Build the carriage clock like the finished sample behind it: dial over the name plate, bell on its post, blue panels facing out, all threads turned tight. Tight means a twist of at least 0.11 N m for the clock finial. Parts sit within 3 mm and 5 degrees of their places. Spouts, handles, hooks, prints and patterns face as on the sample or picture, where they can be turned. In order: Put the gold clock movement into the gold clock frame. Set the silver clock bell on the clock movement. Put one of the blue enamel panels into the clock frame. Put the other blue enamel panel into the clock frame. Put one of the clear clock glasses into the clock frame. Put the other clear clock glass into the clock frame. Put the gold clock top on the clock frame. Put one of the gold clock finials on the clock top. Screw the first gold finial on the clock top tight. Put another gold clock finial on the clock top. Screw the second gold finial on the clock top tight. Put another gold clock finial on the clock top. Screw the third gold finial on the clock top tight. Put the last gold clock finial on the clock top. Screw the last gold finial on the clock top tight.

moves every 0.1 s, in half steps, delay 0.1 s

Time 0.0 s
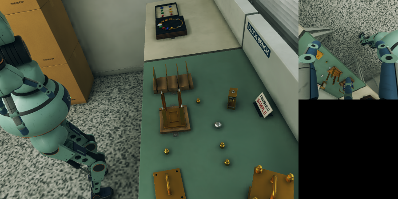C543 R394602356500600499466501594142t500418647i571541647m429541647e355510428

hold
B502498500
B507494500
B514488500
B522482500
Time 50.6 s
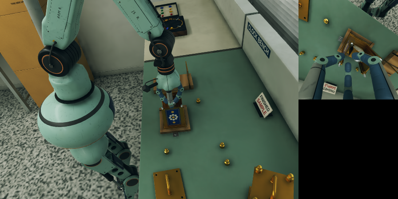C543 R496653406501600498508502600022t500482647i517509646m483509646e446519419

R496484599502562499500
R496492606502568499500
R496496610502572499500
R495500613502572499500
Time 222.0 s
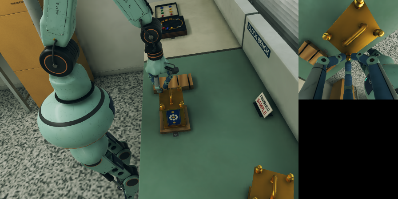C543 R487652425500600499413500451016t500484646i515508646m487508646e441516426

R500500500501388502500m498501500
R500500500501388502500t500499500i500501500
R500500500500388500500
R500500500500388500500
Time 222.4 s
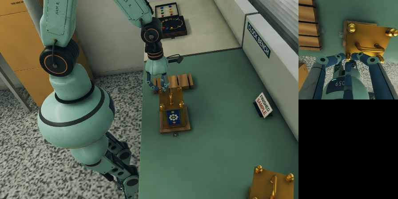C543 R487652425500600499478499402019t500482646i515509646m485508646e441516426

R500500500501388502500
R500500500501388502500
R500500500501386502500
R500500500501388502500
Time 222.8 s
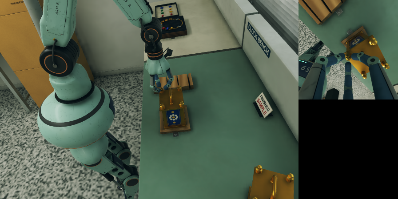C543 R487652425500600499558499419019t500482646i515509646m485509646e441516426

R500500500503388501500
R500500500503388501500
R500500500500386500500
R500500500500386500500
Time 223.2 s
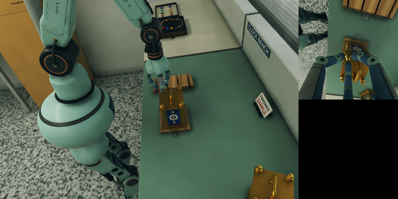C543 R487652425500600500599500488019t500482646i515509646m485509646e441516426

R500500500501386502500
R500500500501386502500
R500500500500386500500
R500500500500386500500
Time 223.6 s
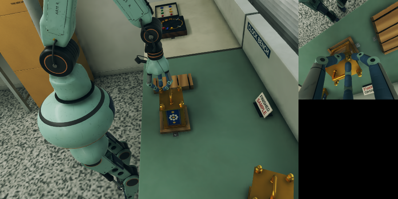C543 R487652425500600500574500567019t500482646i515509646m485508646e441516426

R500500500500386500500
R500500500501388502500
R500500500501386502500
R500500500500386500500
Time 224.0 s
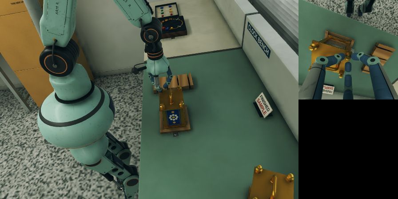C543 R487652425500600500500500600019t500482646i515509646m485508646e441516426

R500502500500386500500
R500504500501388502500
R502506499503388501500
R501506497502388499500
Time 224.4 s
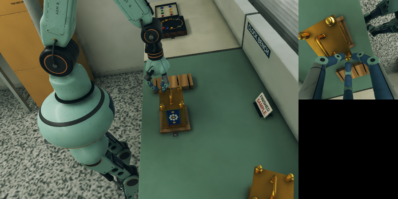C543 R487653425499600500425499566019t500482646i515509646m485508646e442516426

R499506498500394500500
R500504500500432500500
R500500500
hold
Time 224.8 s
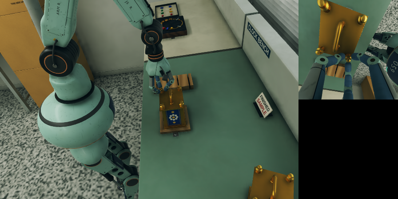C543 R487654425500600500402500522019t500482646i515509646m485508646e443517426

hold
Rt500504500i497498500m503498500
hold
Rt500504500i497498500m503498500
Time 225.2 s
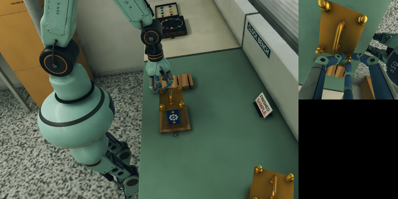C543 R487653425500600500402500522015t500485646i513508646m486507646e442517426

Rt500504500i496498500m504498500
Rt500504500i496498500
Rt500505500i496498500m499501500
Rt500502499i497498498m504498498
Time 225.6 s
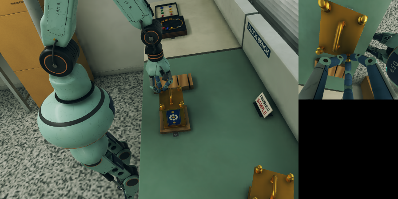C543 R487653424500600500402500522010t500488647i511507647m487507647e442517426

Rt500507496i491494494m511494494
Rt500510494i486492491m516491491
Rt500508495i489494493m512493493
R500500500500506500500
R500500500500544500500i490495494m511494494
R500500500500584500500
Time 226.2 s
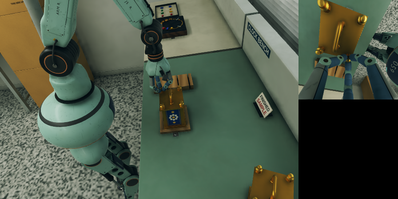C543 R487654425500600500404500527008t500488646i510506646m489506646e442517426

R500500500500602500500t500509495i488495493m512493493
R500500500498606501500t500510495i487494492m513491492
R500500500498608501500t500511494i485493491m514490491
R500500500499606498500m515490490
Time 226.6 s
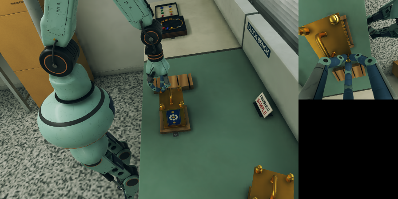C543 R487654425499600500448500586008t500489646i510506646m489506646e443517426

R502500499499606498500
R502500499500606500500
R502500499500608500500
R502500499498606501500m513491492
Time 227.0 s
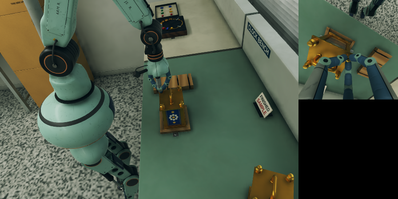C543 R487654425500600500524500597006t500489646i510505645m490506645e442517426

R502500499498606501500
R502500499500606500500
R502500499500606500500
R503500498498606501500
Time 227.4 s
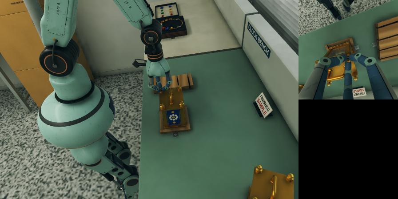C543 R487654425500600500586500551006t500489646i510505645m490505646e442517426

R502502496498606501500
R501502497499604498500
R501500497499604498500
R501500497500604500500
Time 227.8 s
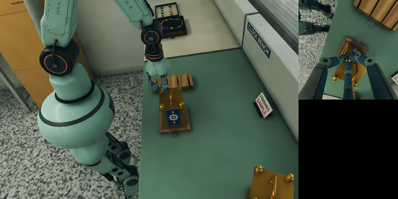C543 R487654425500600500597500474006t500488646i510505645m490505646e442517426

R501502497500604500500
R499502498500606500500t500513494i485496492
R499502498500606500500
R499502498500608500500
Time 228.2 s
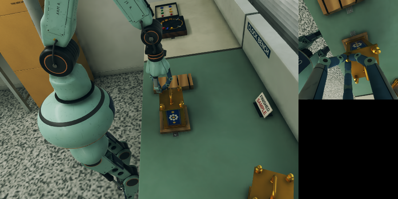C543 R487654425500600500550500413007t500488646i510504645m490505646e443517426

R499502498498606501500
R499502498498606501500
R499502498500606500500
R499502498500606500500
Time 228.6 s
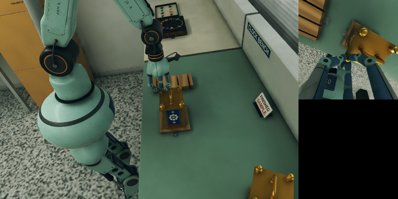C543 R487654425500600500473500404007t500488646i510505645m489505646e443517426

R500502500500604500500
R500502500498606501500
R500502500498608501500
R500502500499598498500
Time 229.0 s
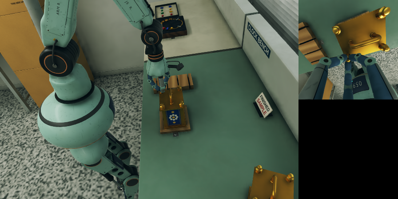C543 R487654425499600500413500451007t500489646i510505645m489506646e443517426

R500502500499562498500t500512493m514490491
hold
R500502500
hold
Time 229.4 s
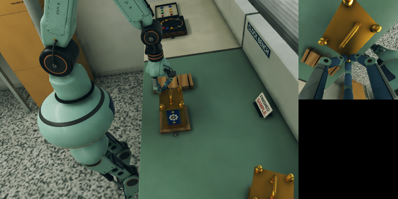C543 R487654425500600500401500486007t500489646i510505645m489506646e443517426

Rt500509495i489497494m511492493
R500500500t500503498i496499498m504497498
R500496500t500499500i501501500m499501500
R500494500t500497500i503501500m497502500
R500494500500492500500t500496500i503502500m497502500
R500496500500452500500t500497500
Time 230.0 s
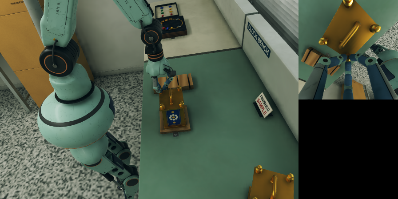C543 R487653425500600500401500485011t500487646i511506645m487507646e442516426

R500496500500410500500t500497500i502502500
R500498500501390502500i502501500
R500500500501382502500i502501501
R500500500502386499500t500499500
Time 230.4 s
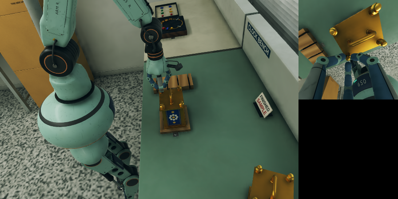C543 R487652425500600500431500428017t500483646i514508645m485508646e441516426

R500500500502386499500t500499501
R500500500500386500500
R500500500501384502500m499501500
R500500500501382502500
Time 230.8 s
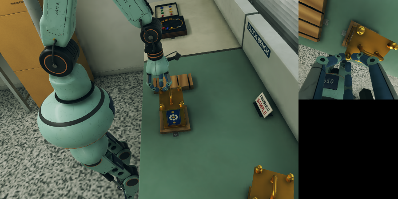C543 R487652425500600500509500400018t500482647i514509646m485508646e441516426

R500500500500384500500
R500500500502386499500
R500500500503384501500
R500500500501382502500
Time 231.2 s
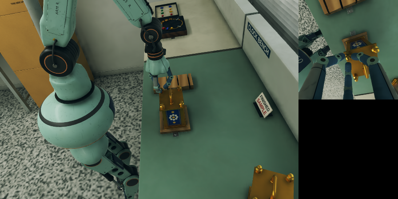C543 R487652425500600500582500443019t500482647i515509646m484509646e441516426

R500500500500386500500
R500500500500386500500
R500500500500386500500
R500500500501384502500
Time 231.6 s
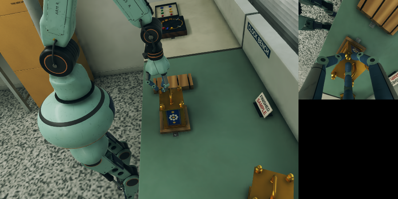C543 R487652425500600500597500525020t500482647i515509646m484509646e441516426

R500500500501384502500
R500502500500386500500m500501501
R500502500502386499500
R500500500503382501500
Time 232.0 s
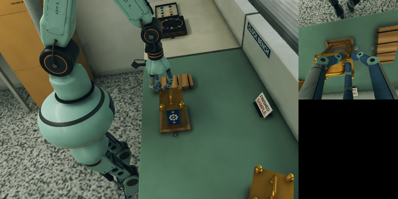C543 R487652425500600500544500590019t500482647i515509646m484509647e441516426

R500500500501386502500
R500504500500384500500
R498506501500384500500
R498506501500384500500
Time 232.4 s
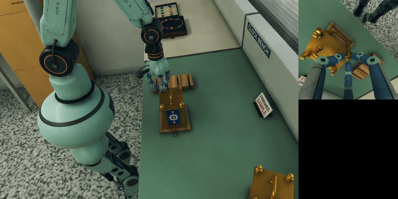C543 R487653425500600500461500592019t500482647i515509646m485509647e442516426

R500506500502394499500
R500504500502434499500
R500502500500474500500
hold
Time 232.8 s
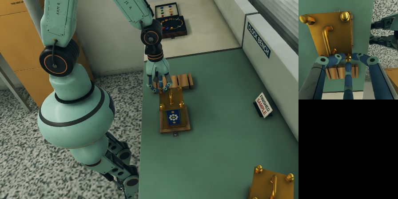C543 R487654425500600500415500552019t500482647i515509646m485509647e443517426

hold
Rt500506500i496498500m505497500
hold
Rt500506500i496498500m505497500
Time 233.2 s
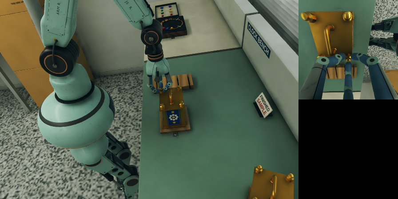C543 R487654425500600500414500552013t500486647i513507647m487508647e443517426

Rt500501499i496497500m505497499
Rt500502499i499500500m502499499
Rt500507497i494496497m508495496
Rt500512494i488493492m513492491
Rt500515492i484491489m517490488
R498500501500508500500t500514493m517490489
R498500501500546500500
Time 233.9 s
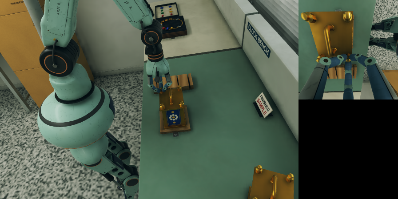C543 R487654425500600500415500552007t500488646i510505646m490506646e443517426

R500500500500586500500i485493491m516491490
R500500500498606501500
R498500501498608501500
R498500501500610500500
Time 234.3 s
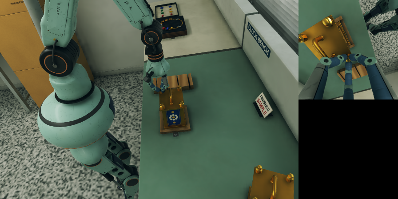C543 R487654425500600500462500592007t500488646i510505646m490507646e443517426

R500500500500610500500m515489490
R500500500498610501500
R500500500498610501500
R500500500497610499500
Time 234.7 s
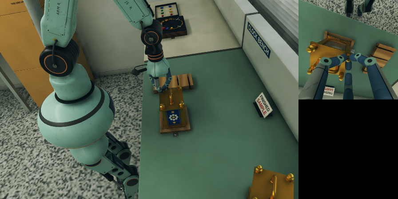C543 R487654425500600500541500591007t500489647i510505646m491506646e443517426

R500500500499608498500m514490491
R500500500500596500500
R499500498501582502500
R500500500500574500500t500511494i487494492m511491493
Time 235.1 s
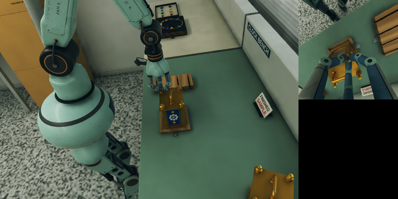C543 R487654425500600500592500539006t500489646i510506646m491506646e443517426

R500500500498568501500t500509495i488495493m509492494
R499500498500562500500t500510495i487495493m510491494
R499500498500554500500m509490494
R500500500500532500500i486497493m509489494
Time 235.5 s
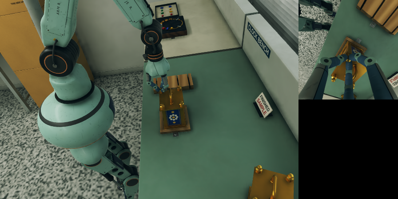C543 R487654425500600500600500491007t500489646i511504646m492508646e442517426

R500502500501512502500t500511494i483496491m510488492
Rt500513493i482496490m511486491
hold
Rt500510495i487496493m509491494
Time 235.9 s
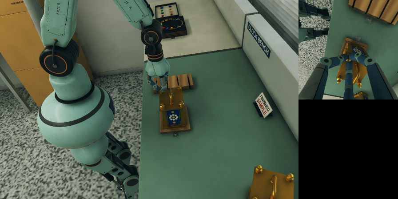C543 R487654425500600500598500481007t500489646i511504645m492508646e443517426

R499500498t500503498i495499498m503496498
R500498500t500499500i501501500m499500500
Rt500497500i502502500m497501500
Rt500495500i504503500m496502500
R499500498499498498500t500491500i507506501m491503500
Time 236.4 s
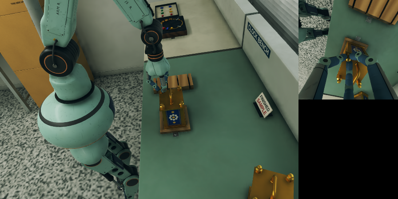C543 R487653425499600500598501481013t500486647i514505646m489510646e442517426

R501502497i505505501m492502500
R501510497t500496500m494501500
R500514500t500499500i500502500m498500500
R500510500m499499500
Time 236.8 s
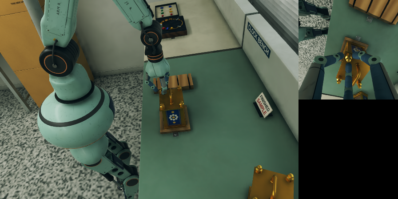C543 R487655424500600500598500482027t500479647i519510647m482511646e444517426

R500504500
hold
hold
Rt500505500i496498500m504498500
hold
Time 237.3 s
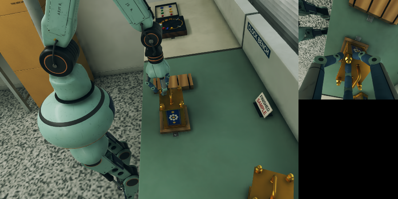C543 R487656424500600500598500482025t500479647i518510647m482510646e444517426

Rt500505500i496497500
Rt500505500i496497500m504498500
Rt500505500i496497500m504498500
Rt500505500i500500499m504498500
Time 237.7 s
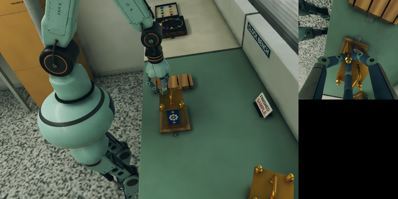C543 R487656424500600500598500482015t500485647i514508647m487508647e444517426

Rt500500499i500500499m504497500
Rt500506497i492496496m505497497
Rt500514492i481489490m515491490
Rt500519490i476486485m521488485
R500500500500512500500
R500500500500534500500i478486486m520491488
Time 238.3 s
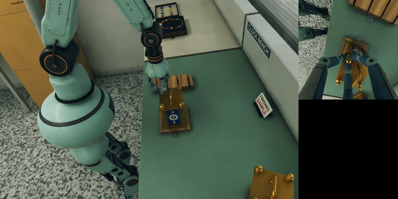C543 R487656424500600500598500481011t500487646i513508646m489505645e444518426

R500500500500550500500m520492488
R502500499500554500500i477486485
R503500501500550500500t500520489i473486482m521489486
R503500501500546500500t500522487i469486478m522487483
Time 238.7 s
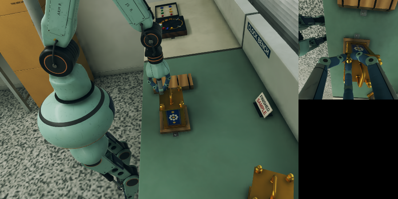C543 R487656424500600500586500448011t500487646i515505647m491507645e444518426

R503500501499542498500t500524485i466485476m524485481
R503500501499540498500
R505500501500534500500i466487477m522484482
R505500501500524500500i465488477
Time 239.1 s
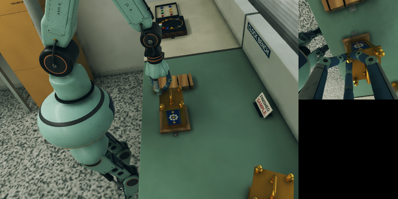C543 R486656424500600500566500425010t500488646i516504647m493508645e444518426

R504498500500516500500
R504500500500512500500t501524485i465490476m522482481
R503500498500512500500
R501498497499512498500t501524485i467492477m523480479
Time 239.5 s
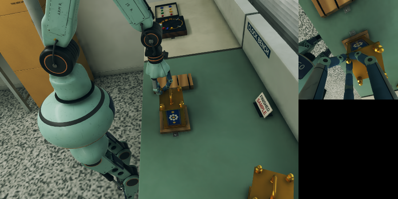C543 R487656425500600500557500418010t500488646i514502646m491509645e444518426

R501500497499518498500
R501500497500528500500t501524485i466493477m523479479
R501498497500528500500
Rt501524485i465495477m521477479
